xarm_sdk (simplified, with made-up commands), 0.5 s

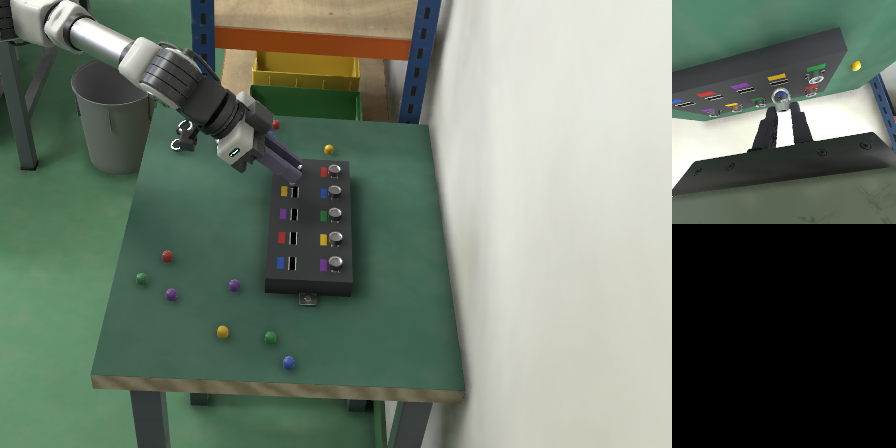R 791 26 878, 74 -15 -66, 20 98 0, 19. Camera 577 -927 1701, 21 69 -69, 97 -22 8
arm.set_servo_cartesian([790.5, 25.9, 878.5, 179.6, 49.1, 168.3])
arm.set_gripper_position(149)

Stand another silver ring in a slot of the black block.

arm.set_servo_cartesian([795.7, 25.8, 872.8, 179.5, 51.6, 172.2])
arm.set_gripper_position(141)
